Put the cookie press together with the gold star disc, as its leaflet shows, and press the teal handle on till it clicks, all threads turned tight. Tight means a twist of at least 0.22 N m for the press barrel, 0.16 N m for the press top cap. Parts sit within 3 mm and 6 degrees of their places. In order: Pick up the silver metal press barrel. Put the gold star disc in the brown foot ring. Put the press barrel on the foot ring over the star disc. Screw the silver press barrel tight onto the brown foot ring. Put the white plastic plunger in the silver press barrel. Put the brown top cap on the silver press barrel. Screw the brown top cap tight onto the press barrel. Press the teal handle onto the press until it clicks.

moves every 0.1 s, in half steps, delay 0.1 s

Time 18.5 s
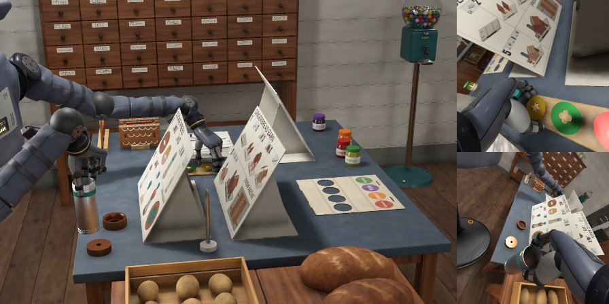C521 R411670621500600500515500599046t515516624i524577625m506576625r490543556l478541551e359665556 L480727794500600500425500566059t515490624i524416625m506416625r490460567l479461560e390669787

Li500505500m500505500
Lt500496500i500505500m500505500
Lt500496500i500505500m500505500
Lt500501500i500505500m500505500
Lt500497500i500501500m500501500r500500499l500500499
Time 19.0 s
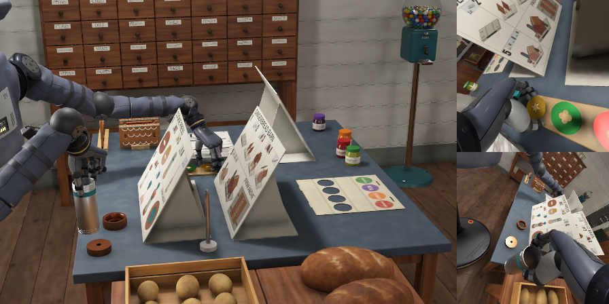C521 R411670621500600500515500599046t515516624i524577625m506576625r490543556l478541551e359665556 L480727794500600500425500566049t515486624i524423625m506422626r490460567l479461560e390669787

Rt504529493i497484497 Lt500491499i499502500m500502499r500500497l500500498
Lt501485499i499503500m500503499l501500497
L500496500t501487499r500500497
L500484500t501488499i500507499m500507499r500500497l501499497
L498468501m500508498r500500497
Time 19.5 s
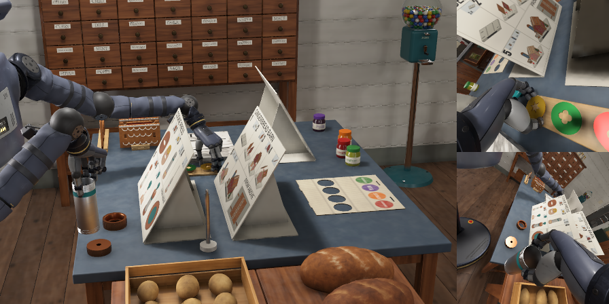C521 R411670621500600500515500599046t517516624i523578625m506576625r490543556l478541551e359665556 L480727794500600500425500566047t515484624i524422626m506422626r490460563l479461557e390669787

L493462508r500500497l500500498
L482462516m500507498r500500497l500500498
L462468532499502498500
R498498501 L441472548499506498500i499506499r500499497l500499498
L416472552500508500500
